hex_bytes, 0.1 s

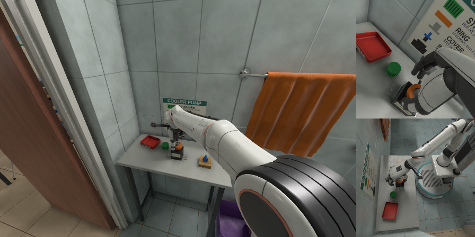R -22 491 601, -1 100 1, 5 -1 100, 70, tips 27 19 177, 34 111 178, 9 110 178, -14 57 93, -31 56 84. Camera 586, 0 46 89, 100 0 0

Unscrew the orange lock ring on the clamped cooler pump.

7D17CB7EC8008007FF7947F580D801800800800800800800800800800800800800
